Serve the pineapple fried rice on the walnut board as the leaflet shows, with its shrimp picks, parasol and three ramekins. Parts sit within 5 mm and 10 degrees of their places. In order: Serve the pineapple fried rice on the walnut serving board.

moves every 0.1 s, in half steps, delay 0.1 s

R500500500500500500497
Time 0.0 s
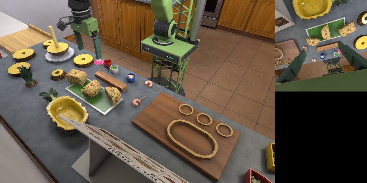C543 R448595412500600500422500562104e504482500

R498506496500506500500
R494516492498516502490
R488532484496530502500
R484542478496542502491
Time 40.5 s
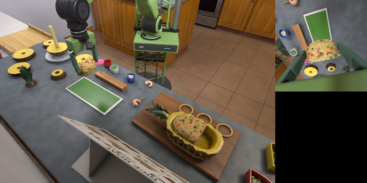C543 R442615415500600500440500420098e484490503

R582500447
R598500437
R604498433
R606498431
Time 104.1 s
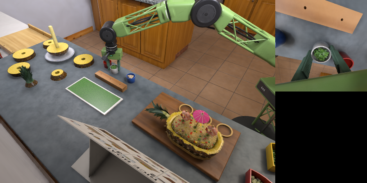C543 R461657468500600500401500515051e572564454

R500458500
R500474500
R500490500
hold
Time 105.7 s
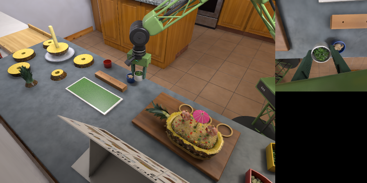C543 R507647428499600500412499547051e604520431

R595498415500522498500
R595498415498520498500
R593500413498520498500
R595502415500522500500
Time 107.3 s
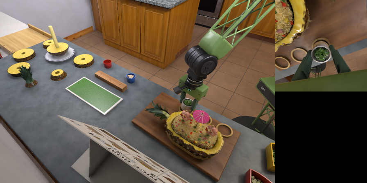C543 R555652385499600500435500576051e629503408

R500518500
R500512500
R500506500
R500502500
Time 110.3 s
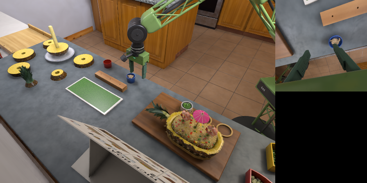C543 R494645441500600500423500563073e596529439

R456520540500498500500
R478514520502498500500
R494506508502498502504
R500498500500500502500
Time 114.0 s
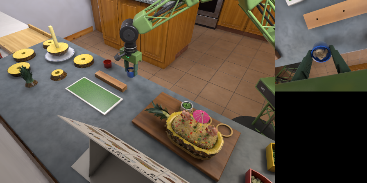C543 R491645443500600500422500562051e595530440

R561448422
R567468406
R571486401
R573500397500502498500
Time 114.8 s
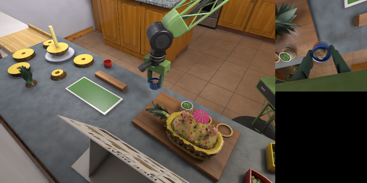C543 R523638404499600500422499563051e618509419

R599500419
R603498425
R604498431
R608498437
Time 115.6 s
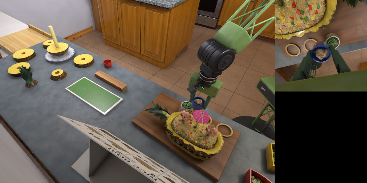C543 R567643375500600500423499564051e641496404

R538548470
R518528484498500500500
R506510494
hold
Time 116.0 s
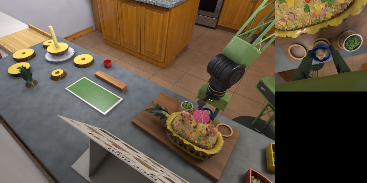C543 R572650371500600500423500564051e640498400

R498500500
hold
hold
R500510500
R500518500
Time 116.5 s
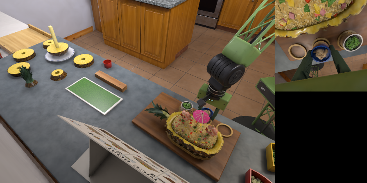C543 R572650371500600500423500564051e640498400

R498522500
R500516500
R500512500
R500506500
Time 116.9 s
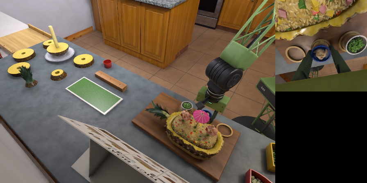C543 R572655371500600500423500564051e637500399

hold
hold
R500500500500500500514
R500502500500500500511
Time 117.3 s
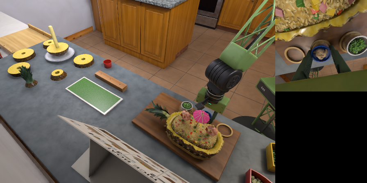C543 R572655371500600500423500564055e637500399

hold
hold
hold
hold
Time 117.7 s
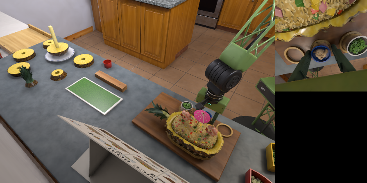C543 R572655371500600500423500564062e637500399

R500468500
R494442506
R468442534
R434464560500500500505
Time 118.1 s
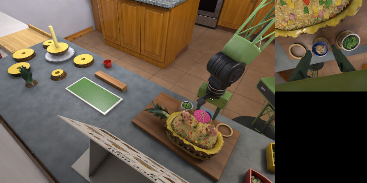C543 R569646374499600500423500564062e641497403

R415482577
R411490583
R409500585
R409500585502500500500
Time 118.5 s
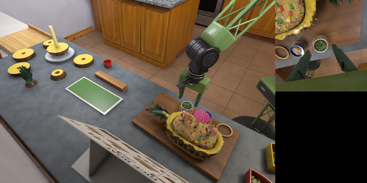C543 R548644393500600499423500564067e631501412

R409500585
R407502585
R409500585
R409500583
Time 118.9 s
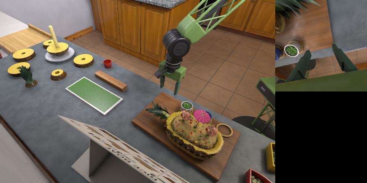C543 R530643409500600500423500564067e619508422

R409500583500498500500
R407500585500498500505
R407502585
R409502585
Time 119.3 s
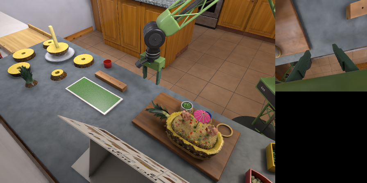C543 R510643427501600499422501563072e607518431

R409502585
R409500585
R409502583
R409502583
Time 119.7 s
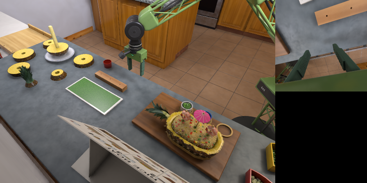C543 R490643446501600500422501563072e594531441

R407504585
R407504585
R409506583
R411506581502498502505
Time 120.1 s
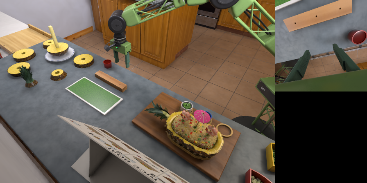C543 R471644464501600500422501563072e581549452

R419508573
R430510563
R438514558500500502497
R446520548
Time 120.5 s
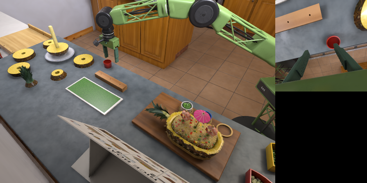C543 R455645478500600500422500562075e569573460

R460522534
R480514516
hold
hold
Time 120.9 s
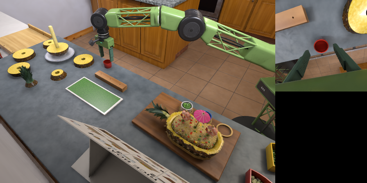C543 R450648483500600500422500562074e564586464

hold
hold
hold
R498524500
R498548500
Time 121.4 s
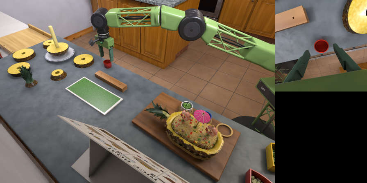C543 R450649483500600500422500562074e564586463

R498556500
R500542500
R500526500500500500500
R500514500
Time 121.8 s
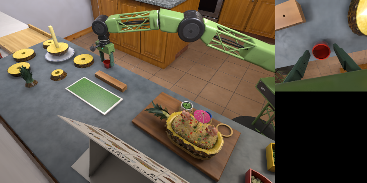C543 R449659483500600500422500562074e563588464

R500506500
R500502500500500500460
R500500500500500500460
R500500500500500500460
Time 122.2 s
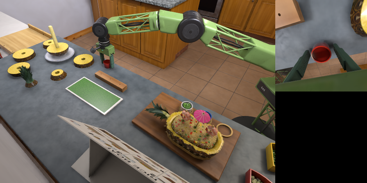C543 R449660483500600500422500562070e563588464

R500500500500500500460
R500500500500500500460
R500500500500500500490
R500492500500500500490
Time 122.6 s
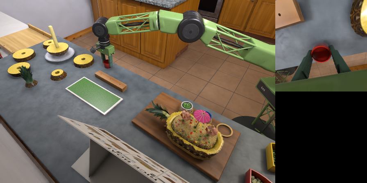C543 R449660483500600500422500562051e563588464

R500476500500500500490
R500458500
R500448500
R500450500
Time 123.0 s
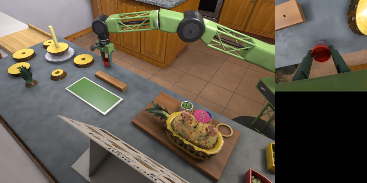C543 R449654483500600500422500562051e563588464

R500458500
R500472500
hold
hold
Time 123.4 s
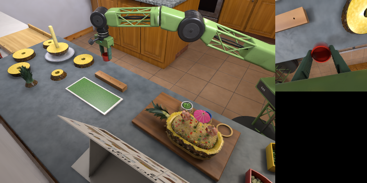C543 R449646483500600500422500562051e563588464

hold
hold
B497503505
B490509518
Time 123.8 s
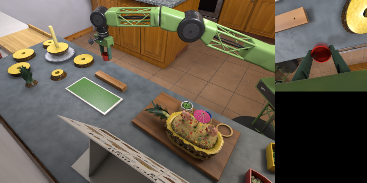C543 R449647482500600500422500562051e563588463

B482517531
B481519534
B487513523
hold
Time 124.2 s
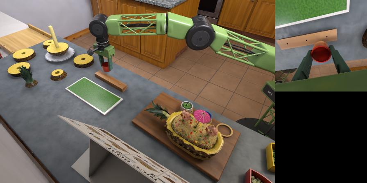C543 R454646450500600501416500555051e569588441

hold
hold
hold
hold
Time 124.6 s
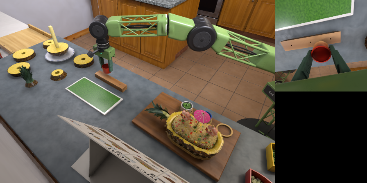C543 R454647451500600500417500555051e569588442

hold
hold
R514476490
R530456478
R548456466
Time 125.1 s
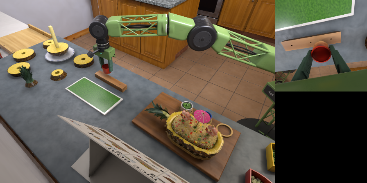C543 R456644450500600500417500555051e572579440

R556482460500502500500
R564490456
R572488449500502500500
R582496439
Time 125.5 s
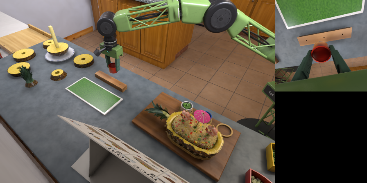C543 R471639440500600500417500556051e584555435

R594498433500502498500
R598496431
R601496429500502500500
R601498429500504500500
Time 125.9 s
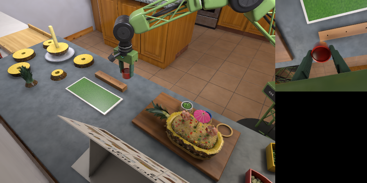C543 R489639427500600500418499557051e600533426

R603498427
R601498427498502498500
R601496429
R601498429500502498500
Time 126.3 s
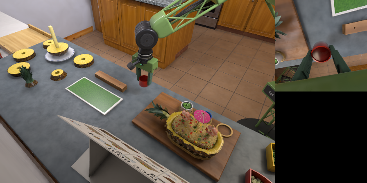C543 R511639411499600500419499559051e614518418

R599500427
R601498427500502500500
R601498429500504500500
R601498429
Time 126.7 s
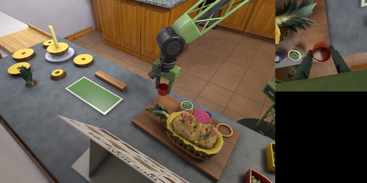C543 R533639396499600500420499560051e628508410

R599500427498502498500
R601498427498502498500
R601498429
R601498429500502498500
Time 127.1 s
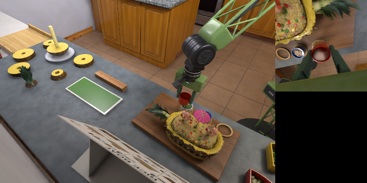C543 R555639380499600500421499562051e642500403

R601498429
R601500427500502500500
R596512431
R590528435498502498500
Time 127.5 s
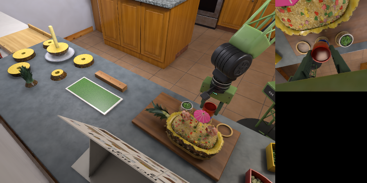C543 R577640365499600500422499563051e654494395

R566544450498502498500
R536552472
R512542490
R502520498
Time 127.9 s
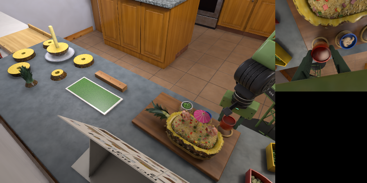C543 R589649356500600500423500563051e654496389

hold
hold
R500500500
R500508500
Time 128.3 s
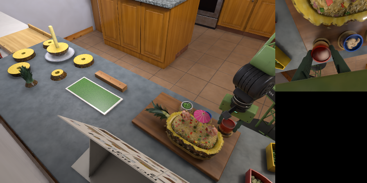C543 R589650356500600500423500563051e653496389

R498518500
R498522500
R500518500
R500512500
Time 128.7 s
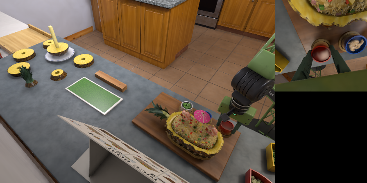C543 R589654356500600500423500563051e651498388

hold
R500502500
hold
hold
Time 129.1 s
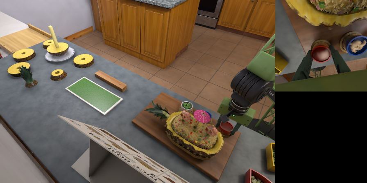C543 R589655356500600500423500563051e650498387

hold
R498500500500502500515
R500500500500502500511
hold
hold
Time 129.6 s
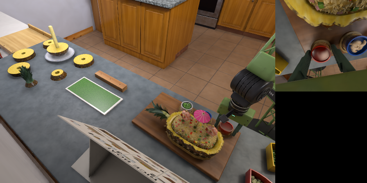C543 R589655356500600500423500564062e650498387

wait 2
R500476500
R500450500500498500511
R500424502
R500412502500500500523
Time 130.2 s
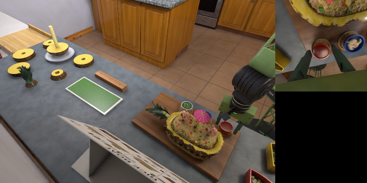C543 R589648356500600500423500563069e656494390

R500402500
R500400500500500500518
R498408500
R502418500500500500510
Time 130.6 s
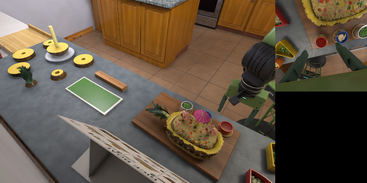C543 R589627356499600499423500564098e669487397

R500438500
R500458500
R500480500
hold
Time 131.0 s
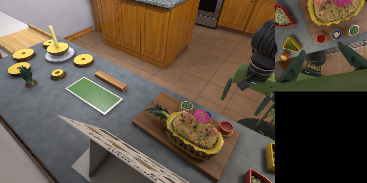C543 R589615356499600499423500564104e674485399

hold
hold
hold
hold
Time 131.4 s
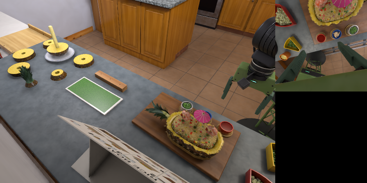C543 R589615356499600499423500564104e674485399

hold
hold
hold
hold
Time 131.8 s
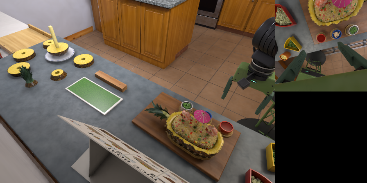C543 R589615356499600499423500564104e674485399

done
